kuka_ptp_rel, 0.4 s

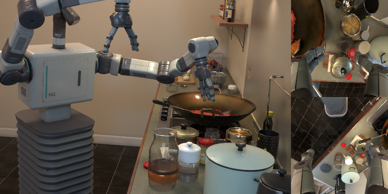R joints 151 0 -105 65 145 -103 -27, 488 54 469, 0 0 -100, 0 100 0, 126, tips 0 -75 146, 12 74 147, -12 74 147. L joints 82 49 -40 73 -123 106 -22, 671 416 251, 32 8 -94, 82 -52 23, 78, tips 0 48 146, 12 -47 147, -12 -47 147. Torso joints 266. Camera 1790 -895 701, -74 62 -26, 63 77 4

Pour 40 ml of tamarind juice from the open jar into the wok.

R: PTP_REL {A1 0.08, A2 -0.10, A3 0.07, A4 -0.12, A5 0.02, A6 -0.10, A7 0.05}
L: PTP_REL {A1 10.31, A2 -11.19, A3 -15.76, A4 -13.53, A5 -7.91, A6 1.43, A7 8.54}
L: GRIP(77.7)
